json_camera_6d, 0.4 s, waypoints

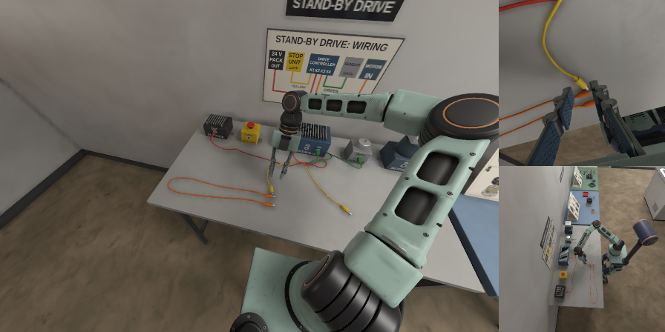R 114 27 683, -12 82 55, 94 27 -20, 31. Base. Camera 642, 0 -61 -79
{"arm": {"position": [0.114, 0.027, 0.683], "rotation": [0.311, -0.498, 0.809, 0.943, 0.267, -0.198], "gripper": 0.031}, "base": [0.000, 0.000, 0.000]}

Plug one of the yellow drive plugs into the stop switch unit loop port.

{"arm": {"position": [0.099, 0.056, 0.681], "rotation": [-0.117, -0.530, 0.840, 0.993, -0.090, 0.081], "gripper": 0.031}, "base": [0.000, 0.000, 0.000]}
